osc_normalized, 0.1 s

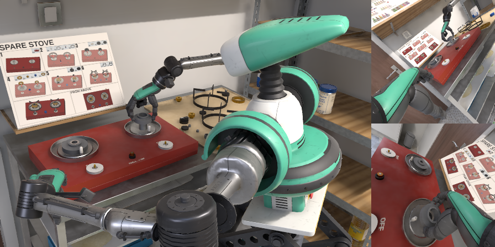R 563 -142 119, 2 0 -100, 84 53 1, 58, tips 15 10 124, 24 83 125, 6 84 125, -11 42 56, -22 42 51. L 479 382 120, 23 -32 -92, -52 76 -39, 90, tips 15 6 125, 21 -99 126, 4 -99 125, -12 -100 122, -28 -99 104. Base. Camera -115 938 729, 38 -81 -44, -89 -44 5

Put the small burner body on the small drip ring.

[0.001, 0.001, -0.011, 0.000, 0.000, 0.000, 0.10, 0.000, 0.000, 0.000, 0.000, 0.000, 0.000, 0.000, 0.000, 0.000, 0.000, 0.000, 0.000, 0.000, 0.000, 0.000, 0.000, 0.000, 0.000, 0.000, 0.000, 0.000, -0.87, 0.000, 0.000, 0.000, 0.000, 0.000, 0.000, 0.000, 0.000, 0.000, 0.000, 0.000, 0.000, 0.000, 0.000, 0.000, 0.000, 0.000, 0.000]
